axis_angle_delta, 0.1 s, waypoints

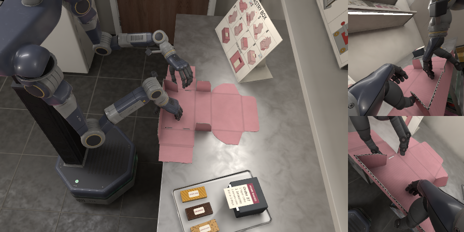R 468 -53 31, -27 1 -96, 93 25 -26, 84, tips 15 -2 124, 21 96 125, 4 97 125, -12 97 122, -28 97 106. L 524 84 78, 20 -51 -84, -66 56 -50, 51, tips 15 -14 125, 21 -80 126, 4 -79 125, -13 -80 122, -28 -82 109. Base. Camera 530 -801 1130, -2 56 -83, 100 6 2

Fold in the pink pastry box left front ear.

right position: -0.7 -0.3 -1.5; rotation: -0.17 0.98 -0.14 3.7; gripper: 8.3; thumb: 0.0 0.0 0.0; index: 0.0 0.0 0.0; middle: -0.2 -0.2 0.3; ring: 0.0 0.0 0.0; little: 0.0 0.0 0.0
left position: -0.9 -2.1 0.0; rotation: -0.60 -0.54 0.59 0.2; gripper: 5.0; thumb: 0.1 -0.1 0.0; index: 0.0 0.0 0.0; middle: 0.0 0.0 0.0; ring: 0.0 -0.1 0.0; little: 0.0 -0.1 0.0
base: 0.0 0.0 0.0
